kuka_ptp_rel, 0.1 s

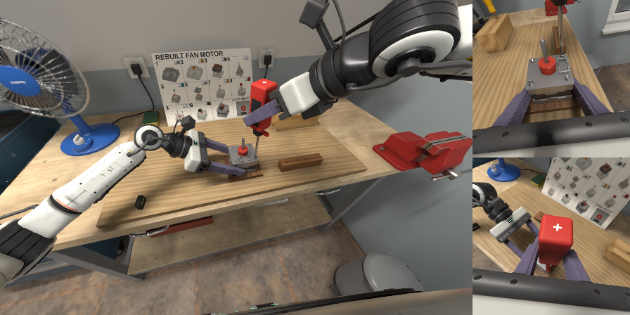R joints 122 56 -101 128 -97 54 43, 482 -101 1123, 59 43 -68, 59 -81 0, 42. L joints 51 28 -53 95 -91 59 -38, 497 -54 950, 9 -83 -54, -99 -11 0, 82. Torso joints 361. Base. Camera 149 -10 1331, 69 -9 -72, -12 -99 0

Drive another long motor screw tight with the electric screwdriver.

R: GRIP(31.7)
L: GRIP(71.6)
